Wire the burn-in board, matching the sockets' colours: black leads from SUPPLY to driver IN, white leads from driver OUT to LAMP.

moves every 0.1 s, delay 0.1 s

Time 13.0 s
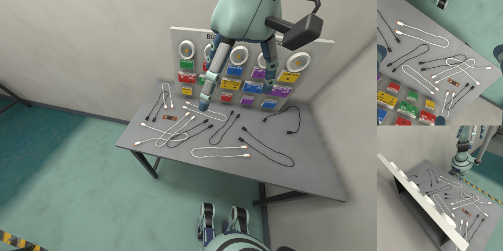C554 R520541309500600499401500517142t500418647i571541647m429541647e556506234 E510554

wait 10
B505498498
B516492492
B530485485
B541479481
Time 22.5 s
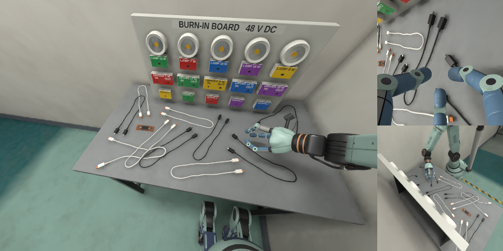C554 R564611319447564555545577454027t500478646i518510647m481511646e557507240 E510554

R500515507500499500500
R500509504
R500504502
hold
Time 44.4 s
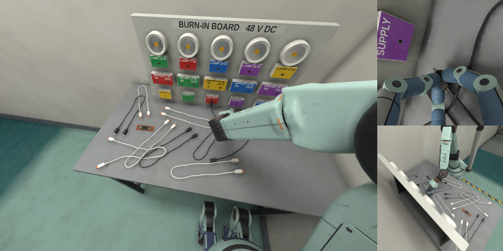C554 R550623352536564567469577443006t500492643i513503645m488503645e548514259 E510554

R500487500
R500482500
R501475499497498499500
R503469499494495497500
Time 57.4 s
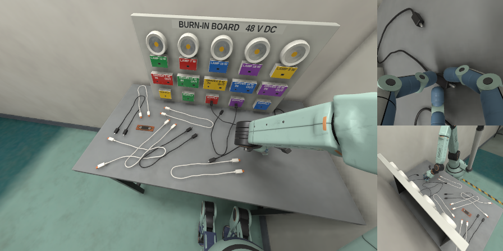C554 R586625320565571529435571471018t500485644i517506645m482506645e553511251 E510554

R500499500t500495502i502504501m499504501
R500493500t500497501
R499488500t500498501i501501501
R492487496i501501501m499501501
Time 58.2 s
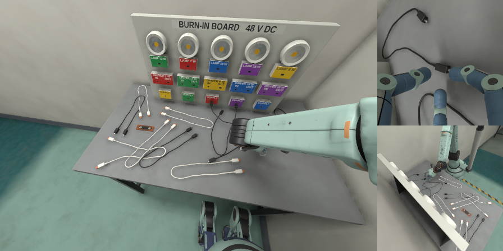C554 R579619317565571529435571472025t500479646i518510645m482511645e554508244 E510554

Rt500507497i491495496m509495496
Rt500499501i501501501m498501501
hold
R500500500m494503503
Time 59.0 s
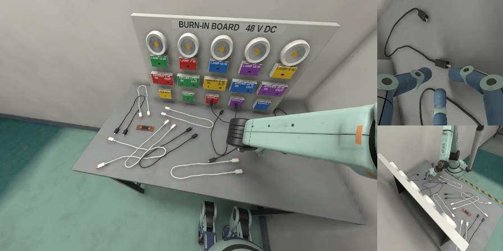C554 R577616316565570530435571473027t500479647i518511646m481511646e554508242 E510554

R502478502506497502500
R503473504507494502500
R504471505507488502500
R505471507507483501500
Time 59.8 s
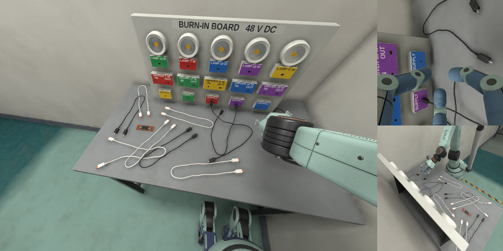C554 R580594322547564561445575464027t500479647i518511646m481511646e556504214 E510554

R507473512503481492500
R507473512502482490500
R507474512501482489500
R507474513501482488500
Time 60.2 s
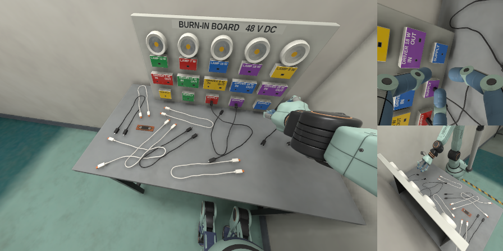C554 R583582328535556575467582453027t500479647i518511646m481511646e551505206 E510554

R507473513501482487500
R507472513500482486500
R507472513499482486500
R507473512498482485500
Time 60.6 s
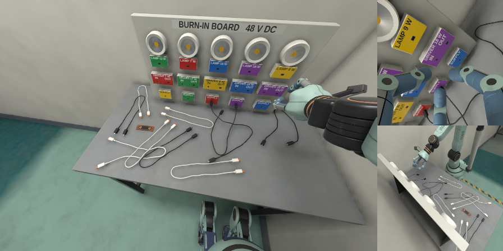C554 R586571334524550583498586449027t500479647i518511646m481511646e545505206 E510554

R508473513498481484500
R508474513498481484500
R509474514497481484500
R511475514496482484500
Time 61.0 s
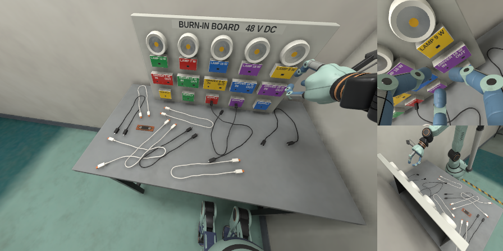C554 R589560340511550586533580450027t500479647i518511646m481511646e542505211 E510554

R515482513495482484500
R518492510493481484500
R516507502490481487500
R511520495487481490500
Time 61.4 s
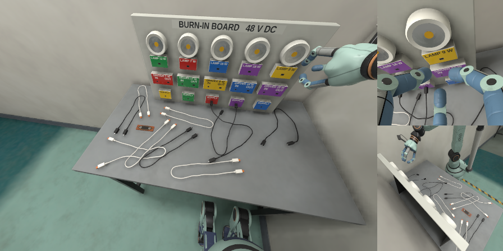C554 R595554345499557582564564457027t500479647i518511646m481511646e544505222 E510554

R507526492486480492500
R506528491486479493500
R506528491486478495500
R505527491486476496500
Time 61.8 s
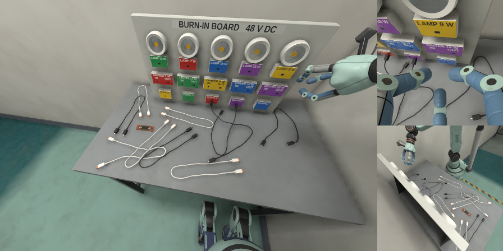C554 R598566341483573566582547468027t500479647i518511646m481511646e551506233 E510554

R505527492487476498500
R505528491487475500500
R505528491487474501500
R505528492487474502500
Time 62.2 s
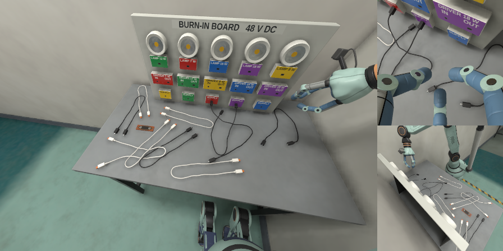C554 R599578336464584540591542493027t500479647i518511646m481511646e562509245 E510554

R504529493487473503500
R503529494487473504500
R502529495487473506500
R501530496487473507500
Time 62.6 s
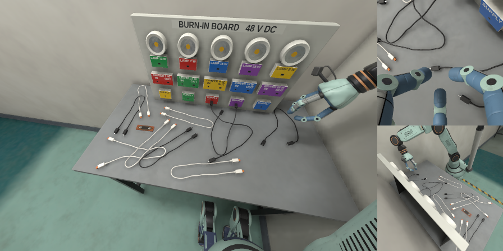C554 R600590332450587506585548521027t500479647i518511646m481511646e575518260 E510554

R500530498487474508500
R499529498488477509500
R499525499491483507500
R499520499493489505500
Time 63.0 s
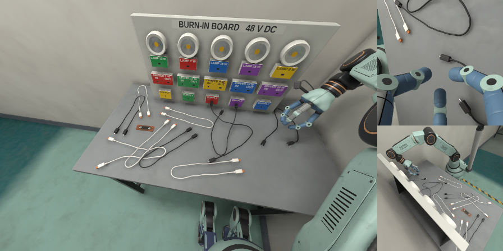C554 R600603329444578471567563540027t500479647i518511646m481511646e585534276 E510554

R499513499496495503500
R499508499498498502500
R500503500
hold
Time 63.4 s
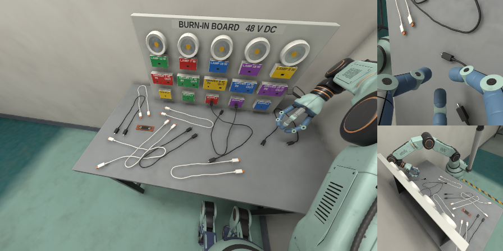C554 R600608329444574463561568541027t500479647i518511646m481511646e587541282 E510554

R500501500
hold
hold
R498502499
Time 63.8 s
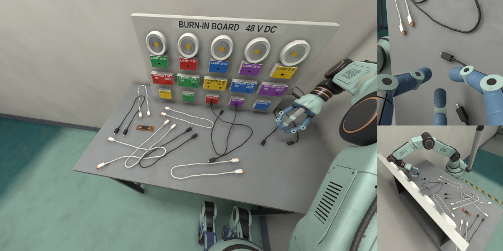C554 R600608329444574462561568541027t500479647i518511646m481511646e588541282 E510554

R496505498499501501500
R492509496498501502500
R488514495498500503500
R483519493498500504500
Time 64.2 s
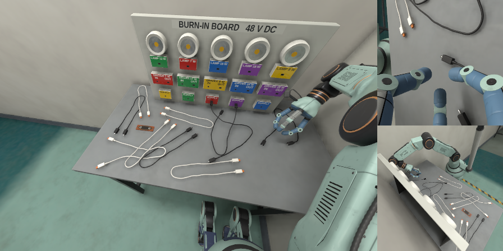C554 R597611328442572461560570539027t500479647i518511646m481511646e587541282 E510554

R481521492498501504500
R483520492497501504500
R487516493497500504500
R491511495
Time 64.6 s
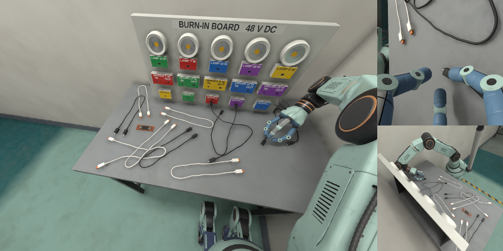C554 R590619324438567460557574536027t500479647i518511646m481511646e586541283 E510554

R494508497499500502500
R496508499
R498511499
R499510499
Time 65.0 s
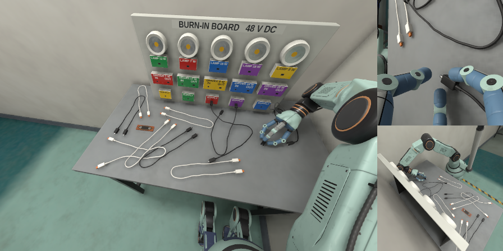C554 R587624323436564458554577535027t500479647i518511646m481511646e585542284 E510554

R500508500t500501500i500499500m501500500
R500506500t500505498i495497498m505497498
R500505500t500504500i497498500m504498500
R500504500t500503499i496498499m503499499
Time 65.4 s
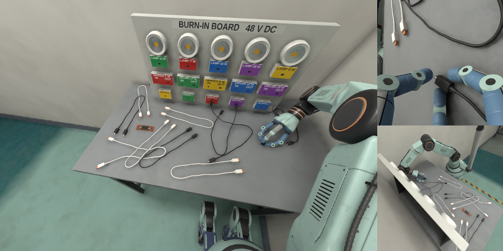C554 R587627323436564458554577535024t500480646i518510646m483510646e586544285 E510554

R500503500t500506498i493497497m507497497
R500504500t500509496i488495494m512495494
R500504500t500508496i488495494m512495494
Rt500506498i488496495m512496495
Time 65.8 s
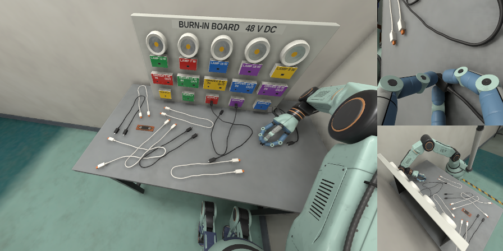C554 R587628323436564458554577535009t500489643i513504644m487504644e586544285 E510554

hold
hold
R500501500t500503498
R500499500
R500495500m512499494
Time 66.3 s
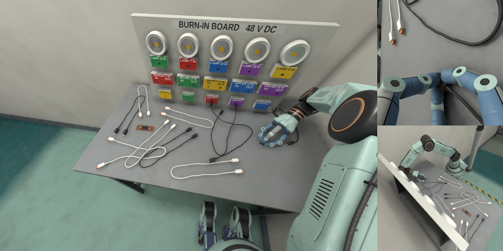C554 R587628323436564458554577535008t500491643i512503644m487503644e586544285 E510554

R500490500
R500487500
R500489500t500502499
hold
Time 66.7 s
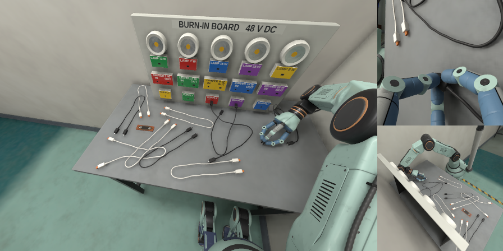C554 R587625323436564458554577535007t500491643i513504644m487503644e586543284 E510554

R500499500
Rm513498494
Ri488498494
R500499500t500506497i483495491m517496491
R500498500i482494490m518495490
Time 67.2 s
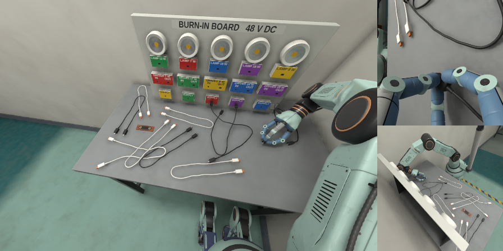C554 R587623323436564458554577535007t500491643i512504644m487503644e585542284 E510554

R500495500t500506496m519495489
R500493500
R500490500500502500500t500505497
R500486500500506499500
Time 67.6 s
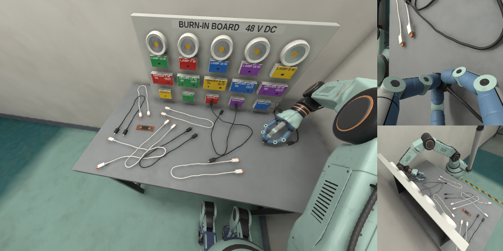C554 R587621323436564458554577535006t500492642i512503644m487503644e585541283 E510554

R500484500499511499500i482494489
R500484500498518499500
R501484501497523499500
R501484501497525499500i482495490m520496489
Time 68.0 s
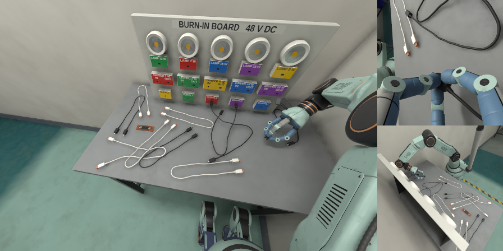C554 R587615323431565469560576524006t500492642i512503644m487503644e585536279 E510554

R501485502497525499500
R501485504496525500500
R501486506496526500500
R502488508497526500500
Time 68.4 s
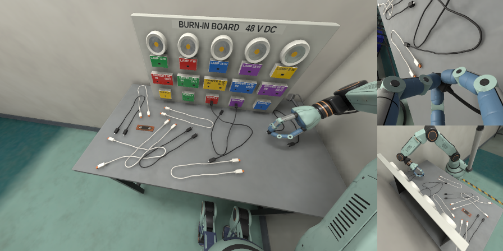C554 R587609325425565490565576499006t500492642i512503644m487503644e584528271 E510554

R502489510497525501500
R502492512497525501500
R502496513497525501500t500504498
R501498513497526502500
